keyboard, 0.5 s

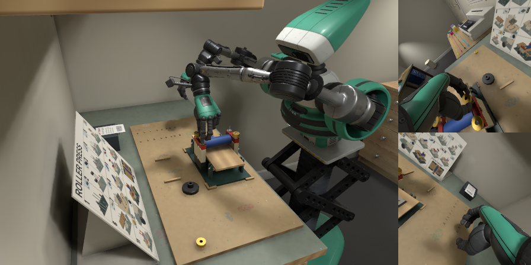R -33 430 1139, 0 100 0, -94 0 -35, 32, tips 15 24 124, 24 71 125, 6 71 125, -10 41 66, -21 39 59. L 16 455 825, -1 100 0, -35 0 94, 18, tips 15 -30 124, 24 -64 125, 6 -63 125, -10 -42 56, -22 -42 51. Base. Camera 1415, 0 47 88, 100 -1 0

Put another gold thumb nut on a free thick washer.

L> f11 x15
